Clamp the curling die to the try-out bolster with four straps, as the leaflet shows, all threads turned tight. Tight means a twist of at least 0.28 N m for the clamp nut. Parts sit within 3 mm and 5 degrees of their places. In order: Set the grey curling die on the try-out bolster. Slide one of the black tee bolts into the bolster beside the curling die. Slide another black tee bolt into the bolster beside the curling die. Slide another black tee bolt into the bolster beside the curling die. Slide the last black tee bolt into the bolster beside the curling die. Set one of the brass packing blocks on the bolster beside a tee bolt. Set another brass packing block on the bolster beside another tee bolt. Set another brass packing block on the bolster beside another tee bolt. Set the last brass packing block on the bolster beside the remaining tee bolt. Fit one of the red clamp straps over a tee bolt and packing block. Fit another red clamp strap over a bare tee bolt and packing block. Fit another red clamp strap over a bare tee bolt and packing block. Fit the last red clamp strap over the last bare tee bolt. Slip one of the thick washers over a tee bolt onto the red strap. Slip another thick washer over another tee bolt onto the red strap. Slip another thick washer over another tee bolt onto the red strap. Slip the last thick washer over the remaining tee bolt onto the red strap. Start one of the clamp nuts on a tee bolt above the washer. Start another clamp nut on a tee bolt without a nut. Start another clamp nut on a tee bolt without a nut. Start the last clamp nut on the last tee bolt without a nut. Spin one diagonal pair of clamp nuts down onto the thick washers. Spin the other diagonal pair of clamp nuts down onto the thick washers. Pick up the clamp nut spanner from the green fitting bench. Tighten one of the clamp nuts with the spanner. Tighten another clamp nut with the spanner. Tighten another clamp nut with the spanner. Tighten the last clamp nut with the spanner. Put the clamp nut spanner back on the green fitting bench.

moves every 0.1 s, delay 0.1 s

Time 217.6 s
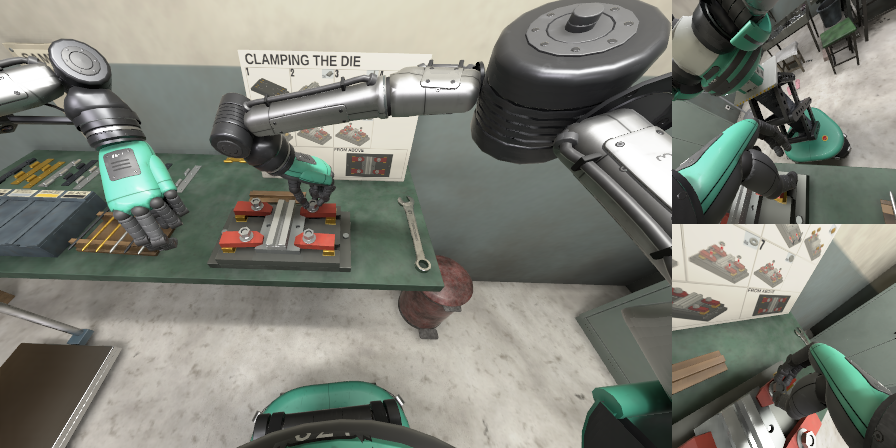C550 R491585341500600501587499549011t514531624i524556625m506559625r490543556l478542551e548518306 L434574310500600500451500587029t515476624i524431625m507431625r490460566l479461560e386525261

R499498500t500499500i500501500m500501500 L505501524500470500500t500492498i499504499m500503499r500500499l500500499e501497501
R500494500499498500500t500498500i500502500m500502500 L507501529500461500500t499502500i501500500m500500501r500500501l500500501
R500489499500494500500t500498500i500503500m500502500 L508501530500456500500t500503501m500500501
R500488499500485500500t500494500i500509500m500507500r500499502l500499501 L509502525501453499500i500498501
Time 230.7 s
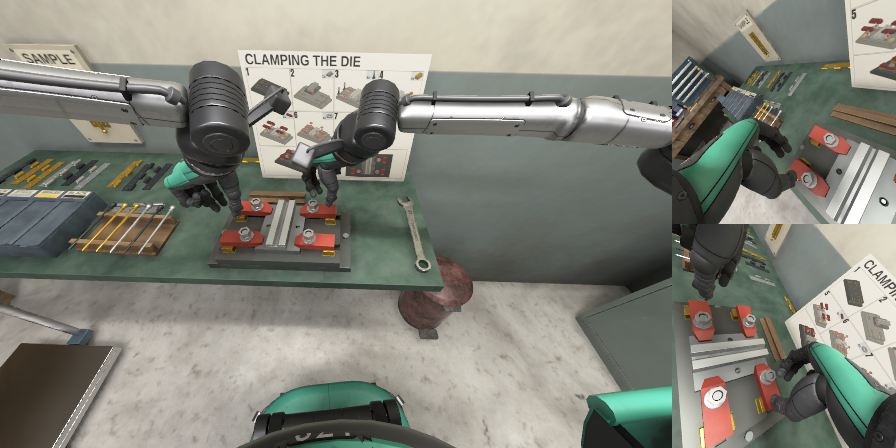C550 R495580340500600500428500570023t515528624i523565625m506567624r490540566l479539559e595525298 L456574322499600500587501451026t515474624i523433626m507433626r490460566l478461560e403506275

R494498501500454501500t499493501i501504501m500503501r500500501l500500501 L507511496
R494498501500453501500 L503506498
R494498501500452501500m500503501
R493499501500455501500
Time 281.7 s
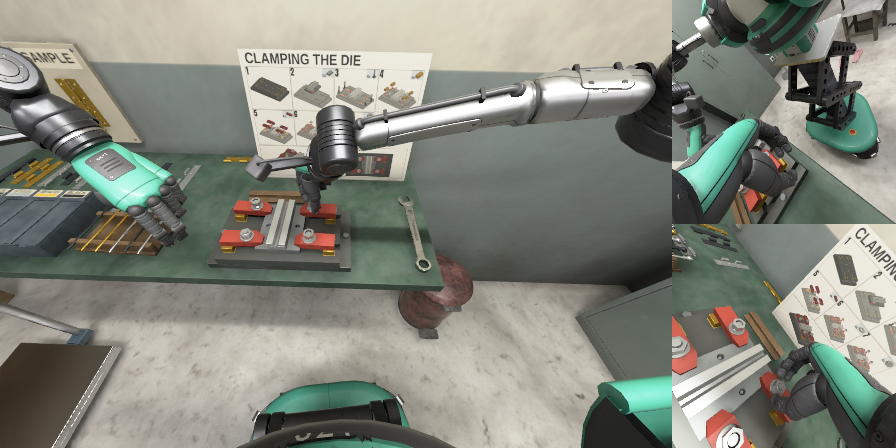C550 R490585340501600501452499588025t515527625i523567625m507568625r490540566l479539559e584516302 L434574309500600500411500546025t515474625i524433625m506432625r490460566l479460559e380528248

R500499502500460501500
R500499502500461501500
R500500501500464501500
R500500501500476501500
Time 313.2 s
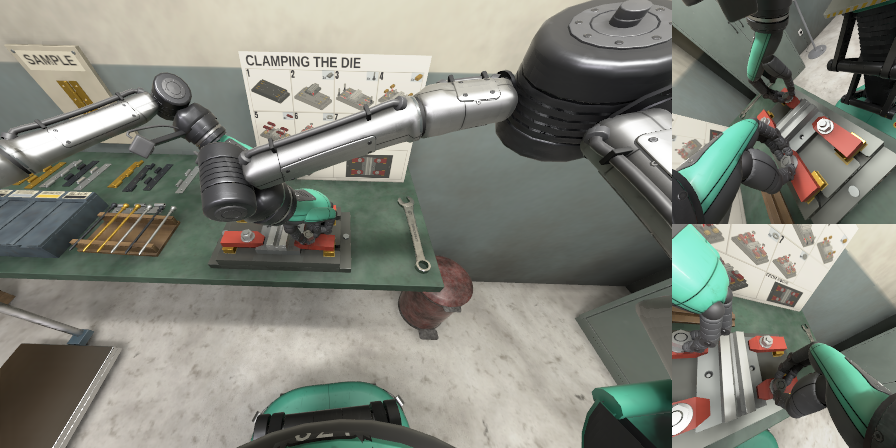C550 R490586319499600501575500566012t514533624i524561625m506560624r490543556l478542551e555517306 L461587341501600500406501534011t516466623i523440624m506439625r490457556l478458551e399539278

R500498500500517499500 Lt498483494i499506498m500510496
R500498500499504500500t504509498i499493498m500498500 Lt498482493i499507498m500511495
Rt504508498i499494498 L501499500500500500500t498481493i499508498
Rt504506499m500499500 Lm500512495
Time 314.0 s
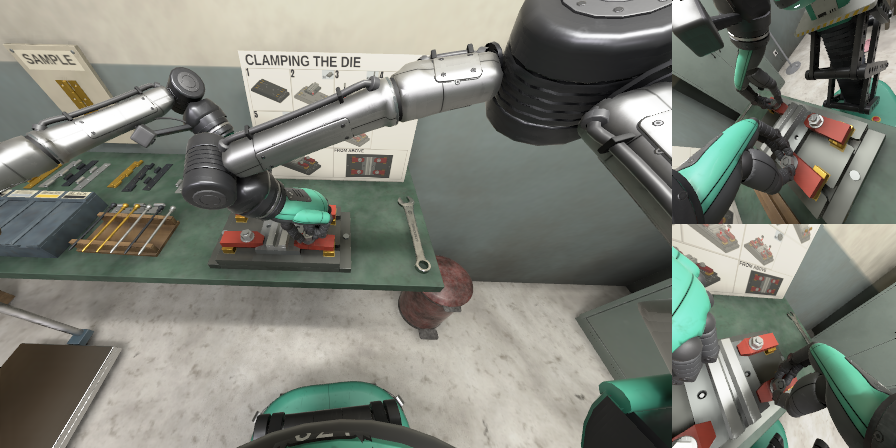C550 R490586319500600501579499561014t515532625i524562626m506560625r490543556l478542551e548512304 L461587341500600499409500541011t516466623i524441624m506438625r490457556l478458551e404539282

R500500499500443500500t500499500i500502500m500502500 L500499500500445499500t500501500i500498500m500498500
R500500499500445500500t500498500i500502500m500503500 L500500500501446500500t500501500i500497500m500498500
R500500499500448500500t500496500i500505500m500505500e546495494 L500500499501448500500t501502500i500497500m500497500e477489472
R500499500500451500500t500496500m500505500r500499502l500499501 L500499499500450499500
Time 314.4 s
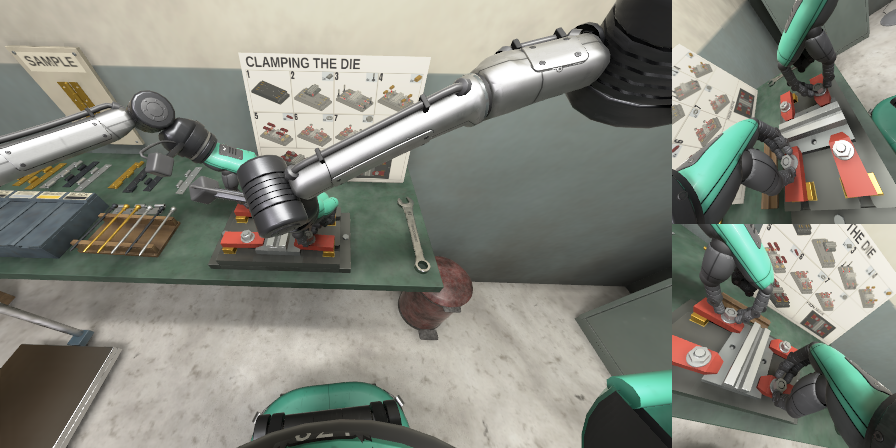C550 R490586319500600501511499599018t514530625i524564626m506564625r490543556l478542551e564508304 L461587341499600500407499464017t515469624i524437625m506436625r490457556l478458551e390539268

R501500500500454500500t501497500m500503500r500498506l500498505e544500490 L501499499500452499500t501502500
R501499501500455500500r500499504l500499504 L502499499500453499500t500501500r500501502l500501501e497499495
R502500500500456500500i500500499r500497504l501499506 L501500500500452500500t499502500i500498500r500502504l501502503e502510503
R502501501499457501500t500499500r500499505 L500500501500451500500i500498501r500503505l501502506
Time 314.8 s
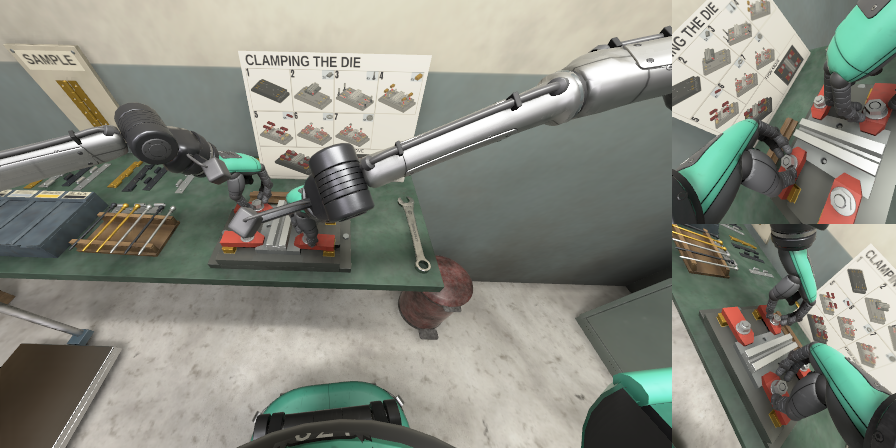C550 R490586319501600501446499584026t515527625i524568626m506568625r490541560l478540555e581507300 L461586341500600500451500413021t516471624i524436624m506434625r490457557l478459552e386534262

R501500501499461501500l501499504e520501491 L500499501501453500500t499502501i500498501m501499500r500501506l500500504
R501500502499464500500l500500502e509496494 L500499501500457501500i500498501l500501503
R500499502500470501500r500500502 L500500500500464501500t500501500i500499500r500499503l500500502e517505522
R499499502500483501500r500500501e504501499 L500500500500479501500t500501500r500500502
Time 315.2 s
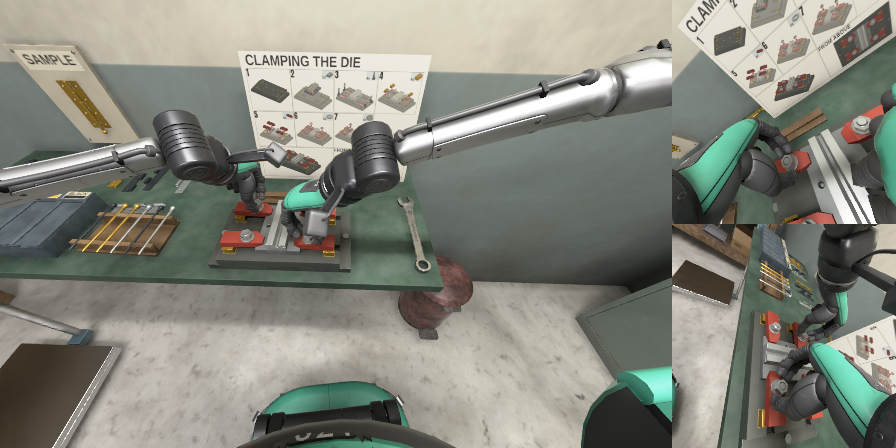C550 R490586319501600501410500543026t515526625i524568625m506568625r490540565l479539559e590507296 L461586341500600500513500401025t515473625i524433626m507433625r490459563l478460557e390537268

Lr500500502l500500502
hold
R500500499 Lr500501501
R500500499500500500500
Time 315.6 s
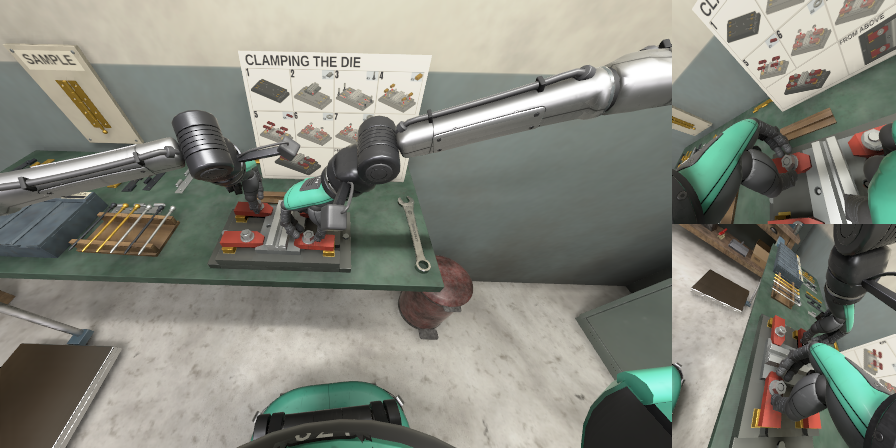C550 R490586319500600501406499534026t515526625i524568625m506568625r490540566l478539559e591507296 L461586341500600501525501403026t515474624i524433625m507433625r490459565l478460559e393539272

Rt500502500m500499500 L500500500500499500500t500499500i500501500m500502500
R500500500500490500500t500506500i500496500m500495500 L500500500500490500500t500495500i500505500m500505500
R500500500500477500500e509529506 L500500500499476500500m500505500
R501500501500470500500i500496500m500495500e512549508 L501500500499468500500t500495500i500505500m500505500
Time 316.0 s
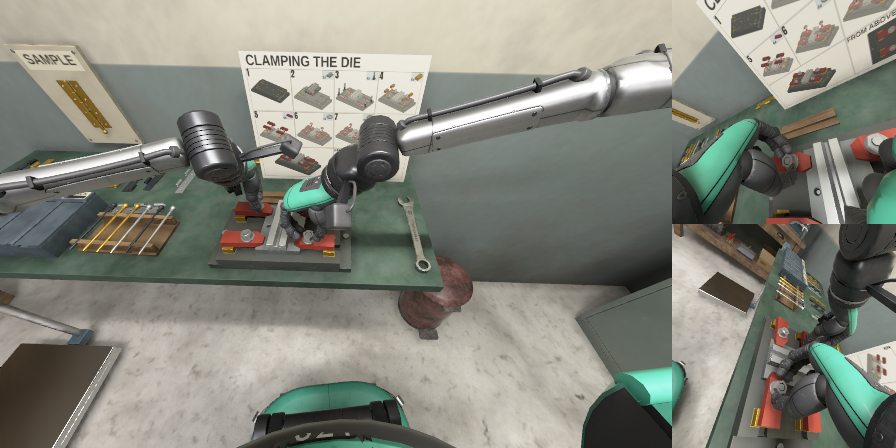C550 R490586319500600501403500525021t515529625i524566625m506565625r490540566l478539559e591509296 L461586341500600500534500406020t515471624i524436625m507436626r490460566l478460559e394539273

R502500502500463500500t500500499i500496500m500497500e504558510 L501500501500462500500t500495499i499502499m500503499l501500500
R501500502500455500500t500509497i499498499m500497498r500500499e489552512 L501500501500455500500t501486496i499506498m499507497r500499498l501500498e533497527
R499500500499468501500t502519494i498493498m500492497r500500497l500500497 L501500500500468500500t502482493i499508497m499509495r500500497e524484520
R499500500500505501500t503527490i498489496m500489495l501500497 L500499500500505501500t503483494i499509497r500500497l501500497e497480499
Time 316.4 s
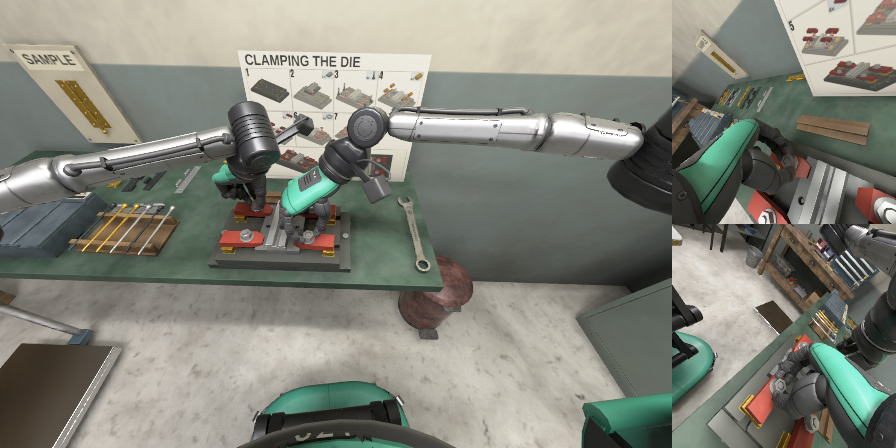C550 R490586319499600501404500471014t515532624i524562625m506561624r490540565l478539559e592529300 L461586341500600500579500439012t514466624i524438625m506439625r490460565l479460558e404539282

R500500499501535499500t503531487i498485495m499486494r500500497 L499499499500535500500i498509497r500500497
R500499498501544500500t503528488m499490495r500500497l501501498 L499498498500545500500t504481493i498511496m500509497r500500497l500500498
R499499498500543500500t503524490i498487496m499491496l501501498 L499499499500545500500t503484495i498510497m500507498r500500497l500500498
R500500499500542500500t505520493i498491497m500493497r500500497l500500498e503489497 L499499501500545500500t502486495i498509497m500505498r500500497l500500498
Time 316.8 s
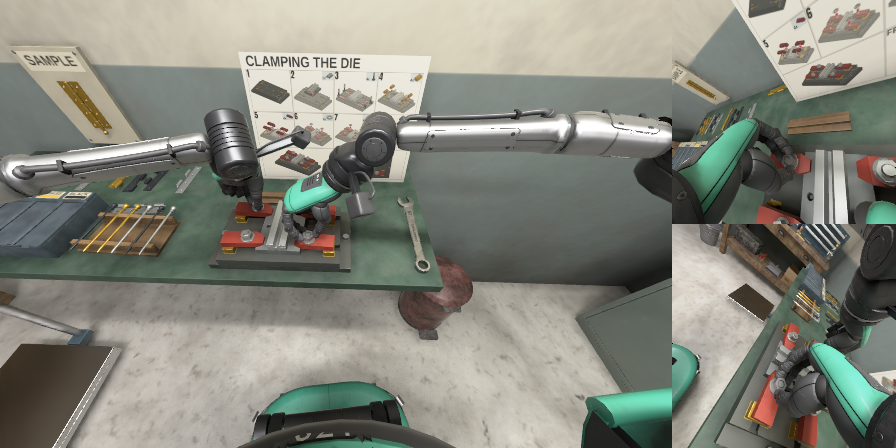C550 R490586320500600501401500514009t513535623i524561625m505559624r490540562l479540556e595526299 L461587341499600500545500411011t515466623i524438625m506441624r490460561l479460555e399535278

R500500499501543500500t505515495i498494498m500495498r500500497l500500498 L500499500500548499500t502484495i498510497m500506498l500499498
R500500499501544500500t504510497i498496498m501498499l500500498 L500499499500549499500t502488496i499508498m500504499r500499497l500499498
R499499499501544500500t503507498i499497499m501500500r500501497l500501498 L500499499501549499500t502487496l500499498
R499499499501543500500t502505499i499497499l500501498 L500499500501548499500i498509497m500505498
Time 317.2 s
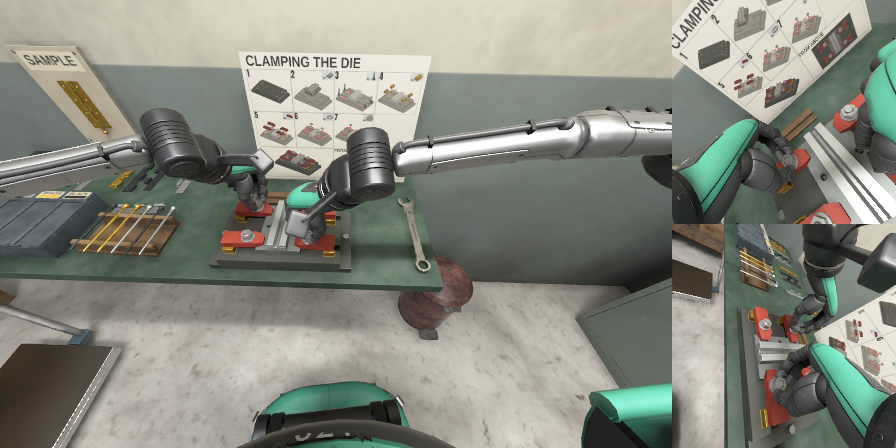C550 R490586319501600500427501568011t514535624i524563625m506560624r490540559l479540553e594523299 L461587341499600499478499402012t515466624i524438625m506440625r491459558l479459553e388535266

R498499500501544500500t502507498i499494498m500498499 L500499500500548499500t502489496i498508497m500504498r499499499l500499499
R498500500501545500500t503510497i499493498m500497499r499501499l500501499 L500499500500547500500t501492497i499506498m500503498l500499499
R499499500501546500500e455495513 L500499500501548500500t501492498m500502499r499499499
R499499500501548500500t504513496m500497499r500502499e453494511 L500499500500549500500t501490497i499507498m500503499r500498499
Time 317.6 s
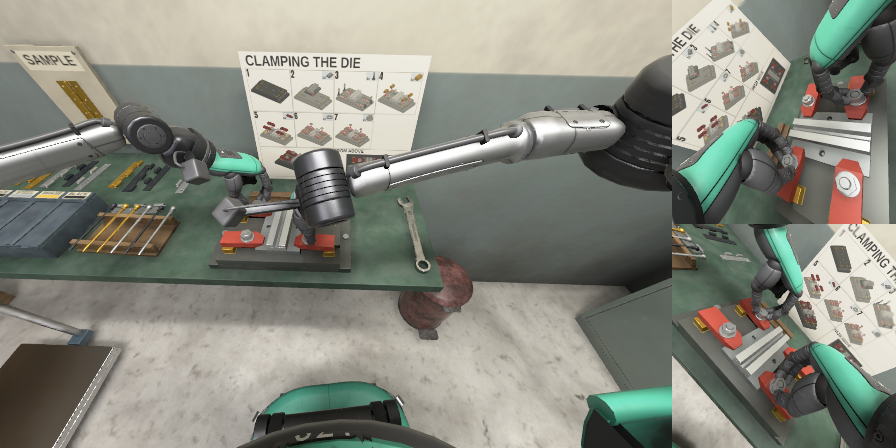C550 R490586319501600500482500598012t514534624i523562625m506559624r490541556l478541551e581524304 L461587341499600499421499438012t515467624i524438625m506440624r490459557l478458551e386536263

R498499500501552500500e449493508 L500499500500552499500t502486495i498509497m500505498e520506526
R498499500501556500500m500496499e447492504 L501499500500554499500
R499499500501558499500e448481498 L501499500500555500500t501486496
R499499500501558499500e451475493 L501499500500556500500i499510497
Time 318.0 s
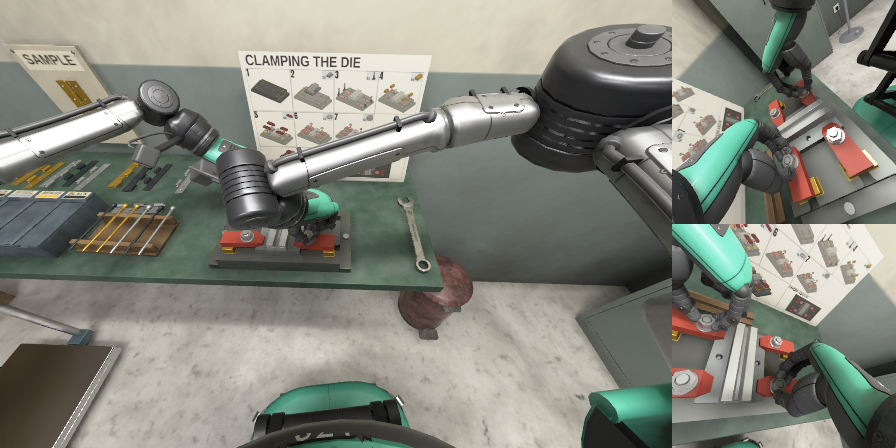C550 R490586319500600499555501584011t514534624i524562625m506559624r490543556l478542551e562521307 L461587341501600500400501509011t515466623i523438625m506441624r490457556l478458551e394539272

R499498501501546499500t503511497m499497499e464476491 L501498500500544500500
R499498501501524500500t503509498 L501499499500523500500
Ri499495499m500498499 Lt501488496i499507498m500503499
Rt504508498 Lt501492498i499505499m500501500
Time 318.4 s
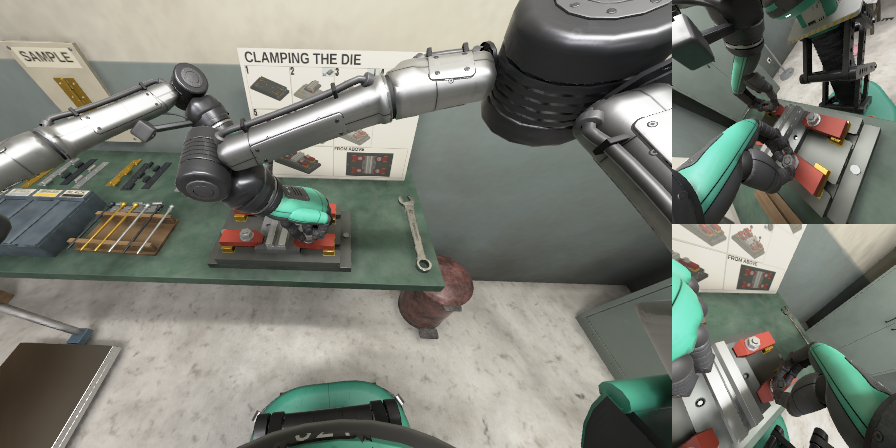C550 R490585319500600500589500546011t514534624i524563625m506560625r490543556l478542551e547513304 L461586341501600499417502556011t515466624i524439625m506441624r490457556l478458551e406539283

Rt503506498i499497499m500499499 Lt500495499i499504499m500500501
R500499501501488500500t501503499i500498499 L500499499500488501500t500497499i499502499m500501500
R500499501501465500500t499500500i500499500m500499500e516486498 L500499499500467501500t500499500i500500499e474499478
R500498500501449500500t500499500i500501500m500501500 L499500499500450500500t501500500i500499500m500500499
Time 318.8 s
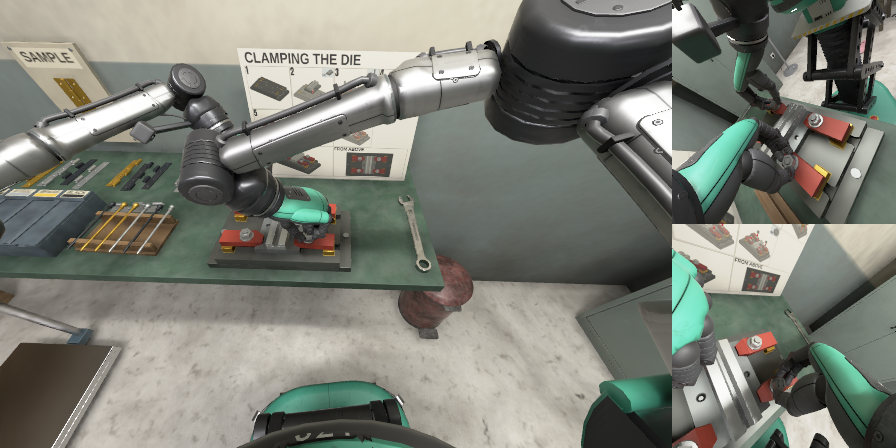C550 R490586319500600500583500556012t515534624i524564625m506560624r490543556l478542551e548512304 L461586341500600499411500545013t514468624i524438625m506440625r490457556l478458551e405539282

R499499499500443500500t500499500m500502500e538482496 L499500499500445500500t501501500i500498500m500498499
R500500500500444500500t500498500i500502500m500502500 L500500499500445499500t501501499i500498500m500497499e468493465
R500499500500446500500t500497500i500503500m500503500 L500500499501447499500t501502499i500497500m500497500
R500499500500450501500t500494500i500504500m500505500r500500503l501498502 L500499499501449499500t501503499i500497500m500496500
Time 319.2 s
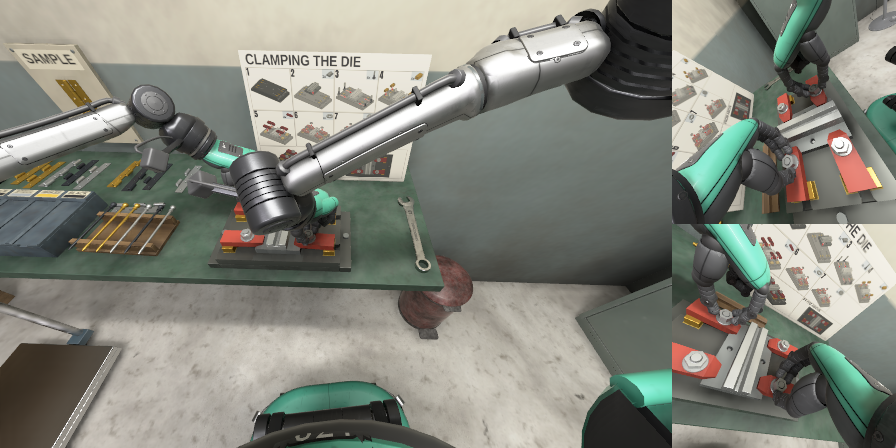C550 R490586319501600501517499599017t514531624i524565625m506563625r490543556l478542551e562506303 L461586341500600499405500470018t515470624i524436625m506437624r490457556l478458551e391538269

R501500499500453500500t501495500i500502500m500505500r500499504l501497503e544501491 L501500499500452500500t500503500
R502500500500455500500m500503500r500498507l500498506 L501499499500453500500
R501500500500456501500i500499500 L501500499500452500500i500499500r500501502l500501501e500508499
R501501500499457501500r499500504l500500503 L501500500501451500500m500499500r500502506l501502505
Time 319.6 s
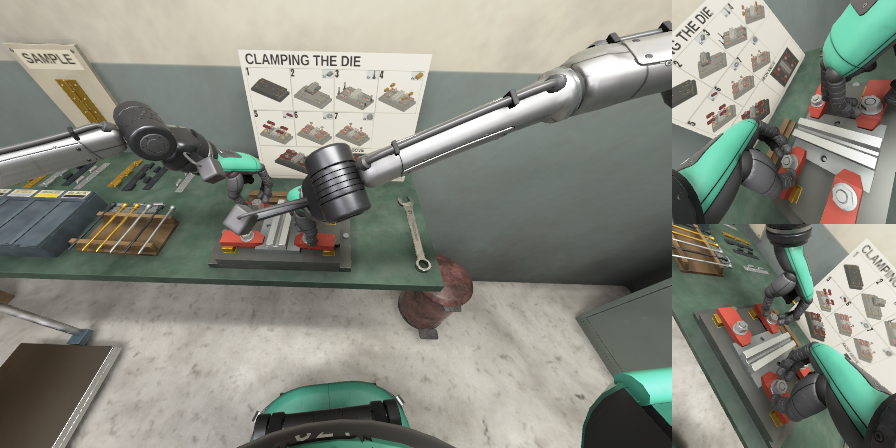C550 R490586319501600501450500587026t515526624i524568625m506568625r491541561l479539556e580506300 L461586341499600499446499416023t515473624i524434625m506434625r490457556l478458551e386534262

R501500501499460500500r500500502l501500502 L501500501501453500500t500501501m500499501r500502504l500502504
R501501502500464500500r500500502e510496493 L500499501500457500500r500502506l501501506
R500500502500467501500l500500502 L500499500500461500500r500501505
R500499501500478501500m501500500r500499502e503500498 L500500500500473501500l501501504
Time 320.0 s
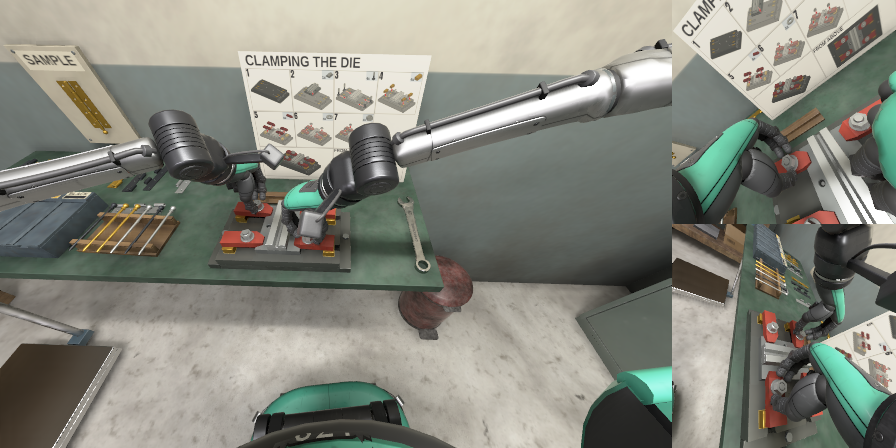C550 R490586319501600501412500547026t515526624i524567625m506568625r490541565l479539558e589507296 L461586341501600500508500400025t515474625i524433625m506433625r490460562l479460557e389538267

Rl500500501 Ll500500502
R500500500500498500500 Lr500500501l500500501
Lr500500501
hold
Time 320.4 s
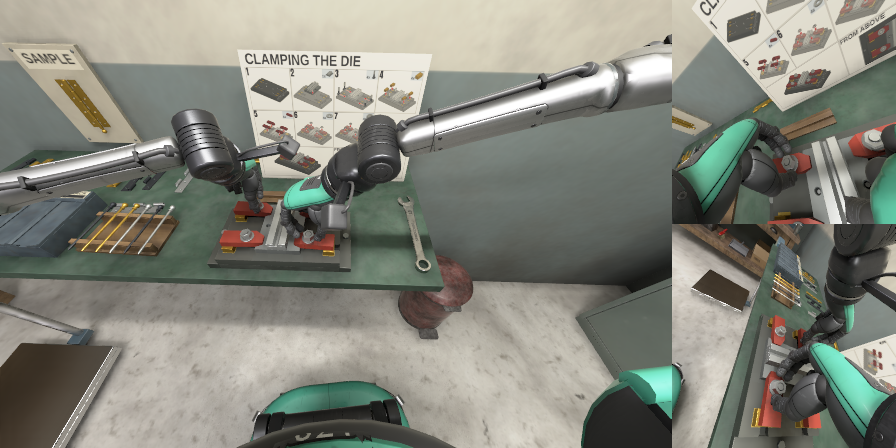C550 R490586319500600501406499534026t515526624i524567625m507568625r490540566l479539560e591507295 L461586341500600501525501403026t515474625i524433625m506433626r490460565l479461559e393539272

R500500500500499500500t500502500i500499500m500499500 L500500500500499500500t500497500m500502500
R500500500500489500500t500505500i500496500m500496500 L500500500500488500500t500494500i500504501m500505500
R500499500500477500500t500505500i500496500e510532507 L500500500499475500500t500494500m500506500
R501500501500470500500t500505500i500495500m500496500e511549509 L501500500499468500500i500505500e523500522
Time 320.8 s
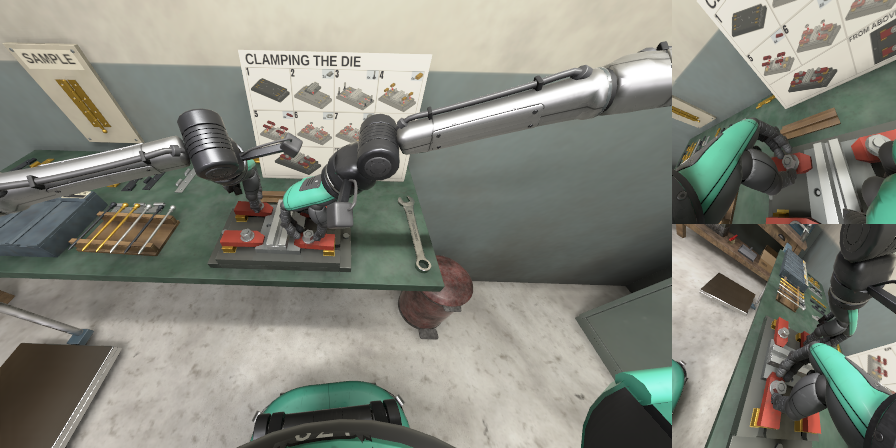C550 R490585319500600501403499524021t515529625i524565625m507565625r490540566l479539560e591508296 L461586341500600500536500407019t515470625i524434626m506436626r490460566l479461559e394539273

R502501502500462500500t500502499i500500499m499500500e504558510 L502500501500461500500t501495499m500503499
R501500502500454500500t501512496i499496498m499496498r500501498l500500499e488551512 L501499501500454500500t501490497i499505498m500504498r500500498l500500498e534495527
R500501499t502522492i499491497m499492496r500500497l501500497 L500500499t502489497m500505498r500500497l501500497e522484518
R499499500500509500500t503530487i498485495m500486494 L499499500500509501500t501492498e494480497
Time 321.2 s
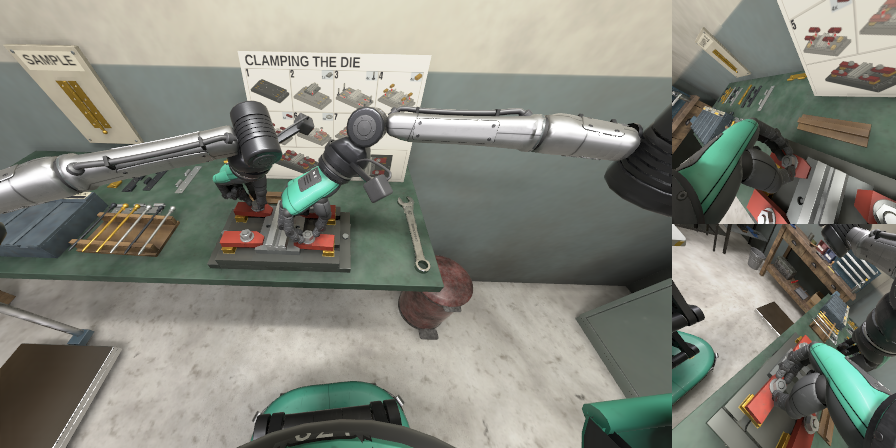C550 R490586320499600501405500469014t516533623i523563624m506562624r490540565l479539559e591530300 L461587341501600500580499440013t515467624i524439625m506438625r490460565l479461558e405539283

R500499499501537500500t504535482i497481493m500485493r500500497l501501497 L499499499500537500500t501493498i500502499r500500497l501499497
R500499498501544500500t504533483m500488494r500500497l501500497 L499499497500545500500t500495499i500501500m500504499r500500497
R499499498500542500500t505532485r500500497 L499499499500544500500t500494498m500504498l500500498
R500500498500542500500t506528487i497483494m499488495r500500497l500500498e500490498 L499500500500546500500t499493498r500500497l500500498
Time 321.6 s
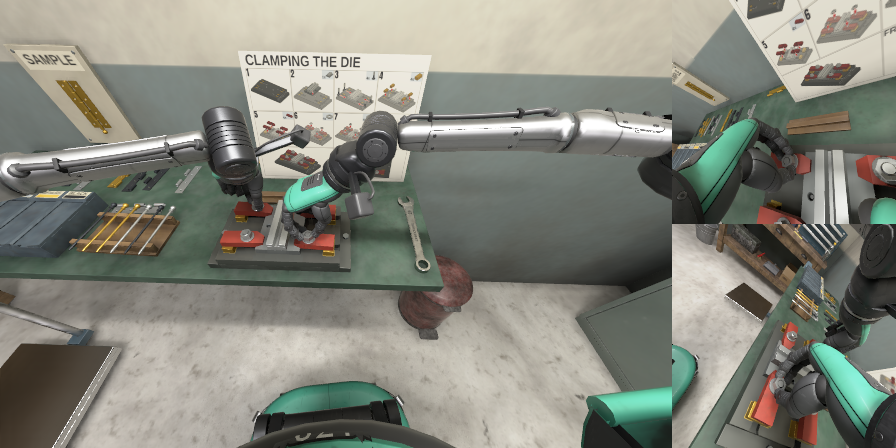C550 R490586320500600501401500516010t513536623i524561625m507560623r491540561l479539555e595526298 L461586341499600499544500410013t516467624i524438625m506438626r490460561l479460555e398534278

R500500498500543500500t506524490i498487496m499490497r500500497l500500498 L499500500500549499500t498494498l500500498
R500500499500544500500t506519493i498490497m499493498l500500498 L499499499501550499500t498495498r500499498l500499498
R499500500501543500500t505515495i498491497m500495498r499501498l500501498 L499499500501549499500
R499500500501543499500t504510497i499493498m500498499 L499499501501548499500t498493498i500502499m500505498
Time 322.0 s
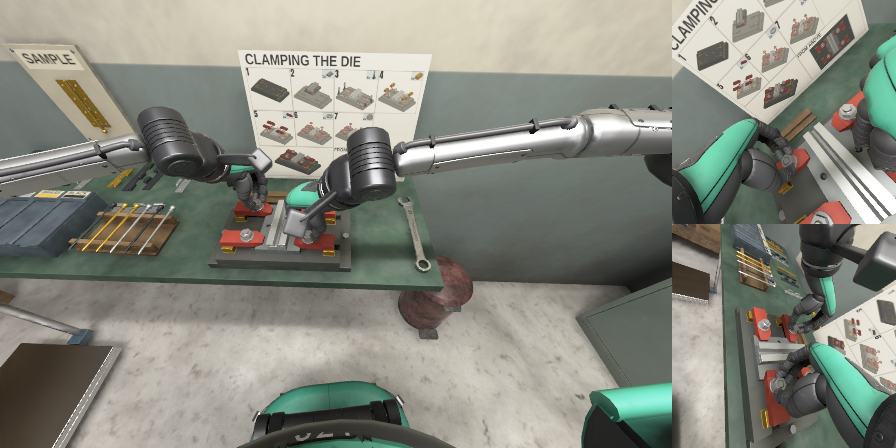C550 R490586319500600500428500570010t514535623i524562625m506560624r491540558l479539553e594523298 L461586341499600499476499403013t516467624i524438625m506438625r490460559l479459553e388535266

R499499500500544499500t503507498i499495498m500500499 L500499501500548499500t498490497i499504499m500506498r499499499l500499499
R499500500500544499500t503507498m500501500r500501499l500501499e460498515 L499499501500547499500t499487496i499505498m500507497
R499500500500546499500t503508498i499494498m500499500e454494513 L500499501500548499500m499508497r500499498
R499499500501549499500t504513496i499492498m500497500r500502499e451495511 L500499501500549499500r500499499l500500499
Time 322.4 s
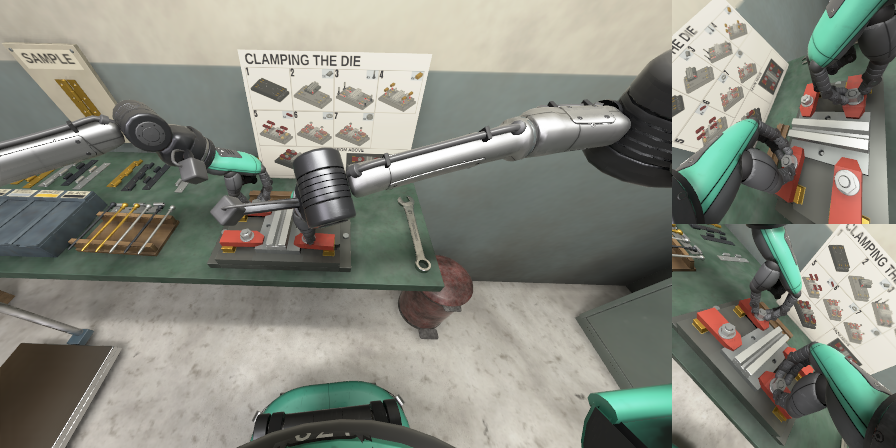C550 R490586319500600500483500599012t515534624i524562625m506561624r490541557l479541551e581523304 L461586341499600499420499440012t515466624i523439625m506438625r490459557l478458552e386536263

R499499500501553499500t505519493i498489496m500494498e446492507 L500499501500552499500r500499499
R499499500500556499500e446490503 L500499501500554499500r500499499
R499499500500557499500i498488497m500494498l500501500e449484498 L501499501500555500500
R499499500500557499500t504517494m500495498e451475492 L501499501500556500500
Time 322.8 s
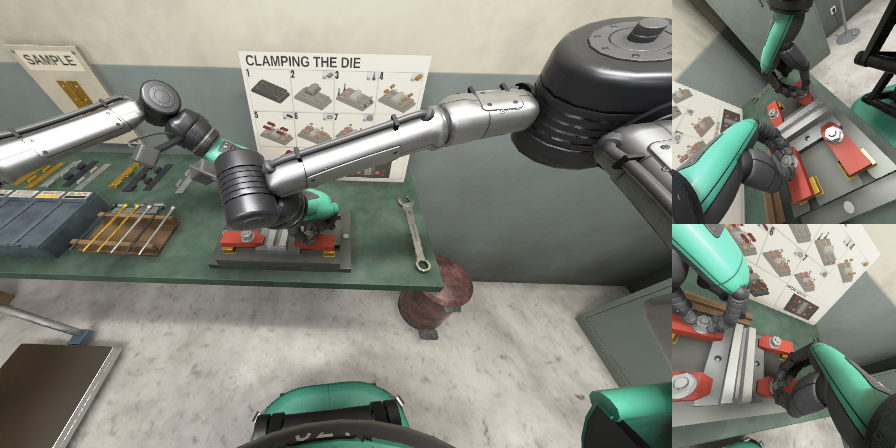C550 R490586319500600500556500583011t515535623i524562625m506560624r490543556l478541551e561520307 L461587341500600499401501511012t516466624i523440624m505439625r490458556l478458551e394539273

R499498500500544499500t504516495i498489497e465477491 L502498500500542500500
R499498500500522500500t504514496i498490497m500496499 L502498500500521500500t498488496i500503499
Rt504511497i498492497m500497499
Rt504508498i499493498m500499500r500501499
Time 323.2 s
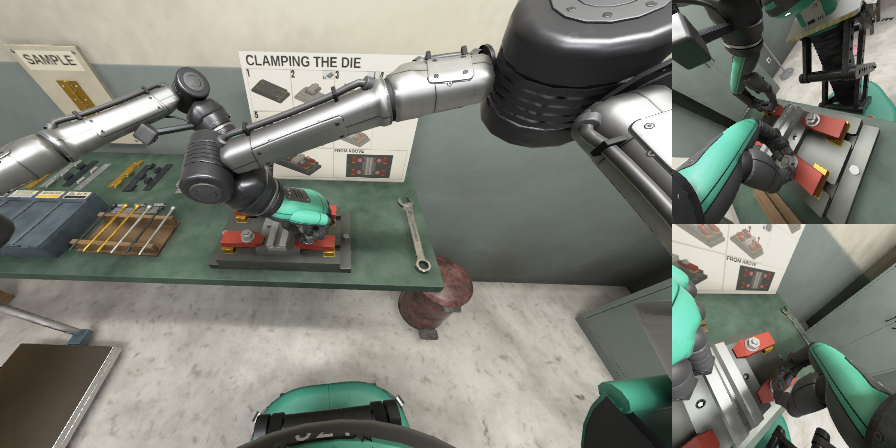C550 R490586319500600501589500545011t514534624i524562626m506560625r490543556l478542551e547513304 L461587341501600499417501556012t516466624i524440624m505439625r490457556l478458551e406540284

Rt504505499i499495498 Lt497489497i499502500m500506497
R500499500500485500500t502503499i500497499m500499500r500500499 L501499500500486501500t499495499i500501500m500503499
R500499500500463500500t500501500i499500500m500500499r500499500 L501499500500464501500t501500500i500500499m500499500
R500499500500447500500t499500500i500501500m500501500e528482497 L500499499500449500500t500501500i500499500e461498466
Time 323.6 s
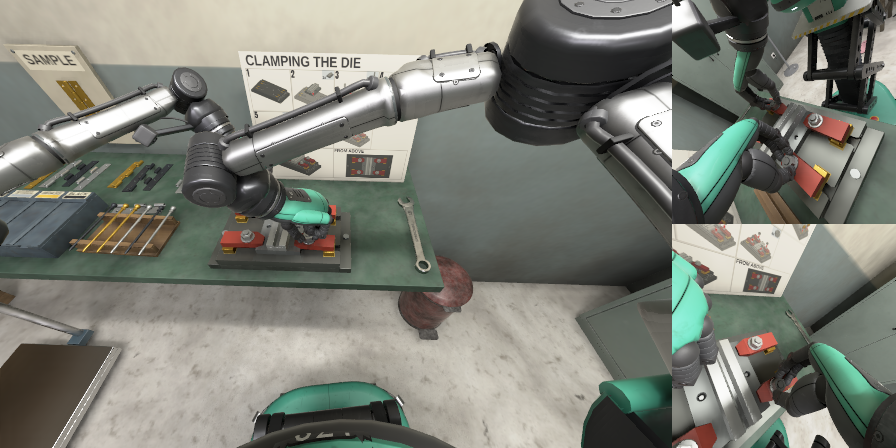C550 R490586319500600500582500558013t515533624i524563626m506560625r490543556l478542551e548512304 L461587341500600499410501544013t515467624i524439625m505439625r490457556l478458551e405540283

R499499500501442500500t499499500i500502500m500502500 L499499499500445500500t500501500i500498500m500498500
R500499500501444500500t500499499i500502500m500503500e542486494 L499499499500445500500t500501499i500498500m500498500
R501500500500448500500t500497499i500503500m500504500 L500500499501447500500t500503500i500497500m500497500
R501500499500451500500t500495500i500503500m500505500r500499504l500500502 L500500499501450500500t501503500i500497500m500497500
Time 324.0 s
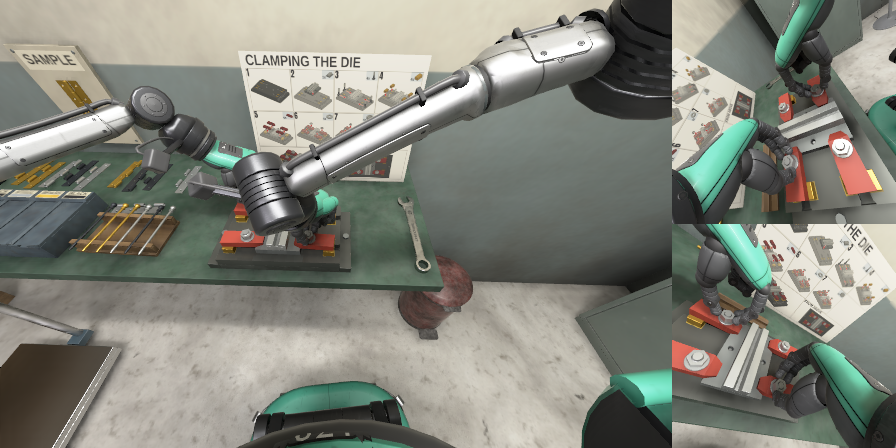C550 R490586319500600501514499599018t515531624i524565626m506563625r490542556l478542551e563506303 L461586341500600499405499468017t515469624i524437624m505436625r490457556l478458551e391538269

R501499499500453500500t500495500l501498505e545502491 L501499499501452499500i500498500
R501499500500455500500r500498507l501497505 L501499499500453499500t500502500m500498500r500501502l500501501
R501500501500456501500l501498505e536504489 L501500499500452500500i500499501r500503503l501503503e501508501
R501501501499457501500r500499505l500500503 L501501500500451501500m501499500r500502506l501502505
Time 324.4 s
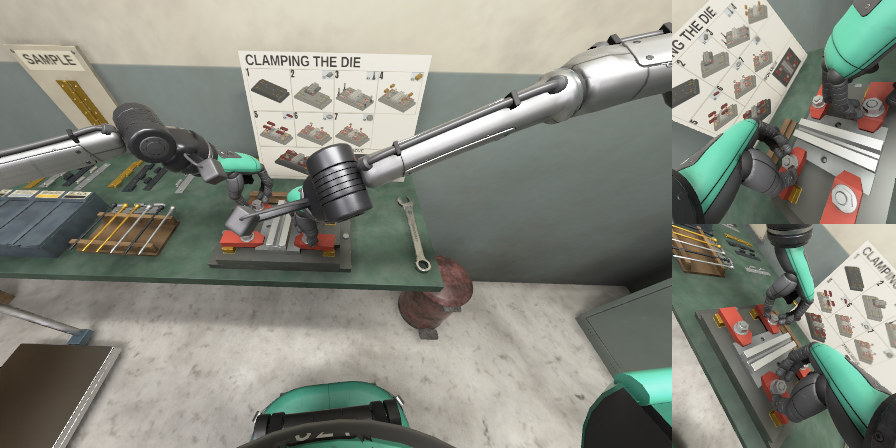C550 R490586319501600501449499586026t514526624i524567626m506568625r490540562l479540556e581506300 L461586341500600500448500415023t516472624i524435625m505433626r490458557l478459551e386535262

R501500501499460500500r500500502l500500502 L500500501500453500500t499501500i500499501r500501504
R501500501499464500500r500500502l500500502 L500499501500456500500r500500503l500500502
R500500502500468501500e508503497 L500500501500461501500r500500502l500500502
R500500502500480501500 L500500500500476501500r500500502
